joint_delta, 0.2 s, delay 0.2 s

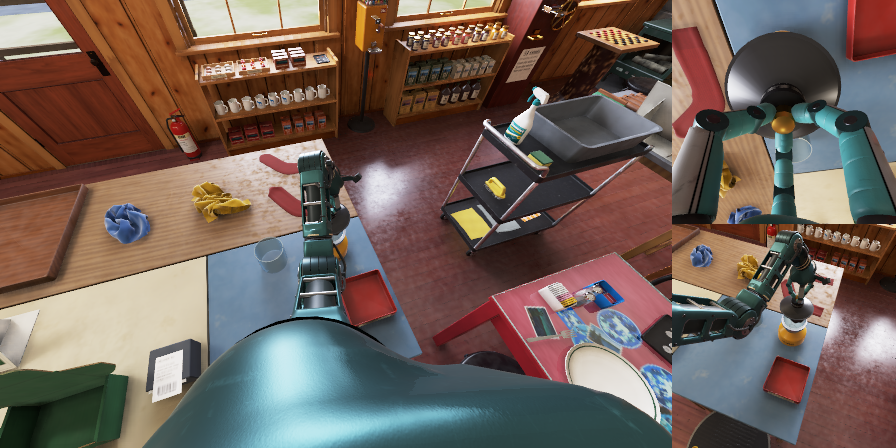R joints 13 38 81 -17 -83 -156, 604 -157 1078, -1 0 -100, -76 65 1, 18, tips 0 -18 151, 15 9 151, -15 9 151. Torso joints 825. Camera 99 -22 1710, 55 -18 -81, -31 -95 0

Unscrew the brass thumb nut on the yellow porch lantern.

R520489522601525357485t500520489i476486484m525485483
